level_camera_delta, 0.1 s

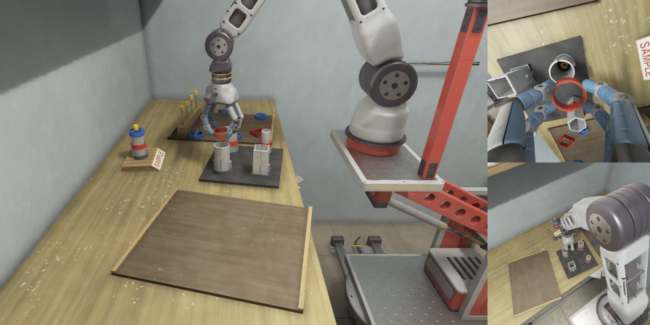R -63 393 936, 0 100 0, -93 0 37, 39, tips 19 -27 146, 18 28 146, -18 28 146, -18 -27 146. Base. Camera 531, 0 48 88, 100 -1 0

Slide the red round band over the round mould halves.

R499499472500504500485t500511497i500484496m500485496r500514496 B500500500
